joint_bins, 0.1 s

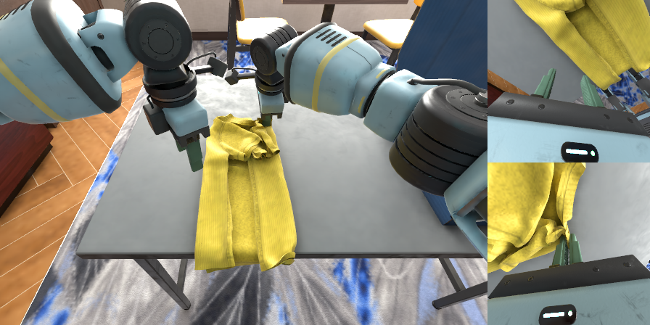R joints 121 1 -89 41 79 -78 -54, 719 -59 27, 23 0 -97, 97 7 23, 5. L joints 122 26 -78 97 90 -102 15, 518 98 110, 0 0 -100, -83 -55 0, 49. Torso joints 305. Base. Head 0 49. Camera 223 0 422, 66 0 -75, 0 -100 0

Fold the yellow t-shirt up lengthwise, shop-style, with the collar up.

128 128 128 128 128 128 128 6 128 128 127 125 126 128 121 114 128 128 128 128 128 128
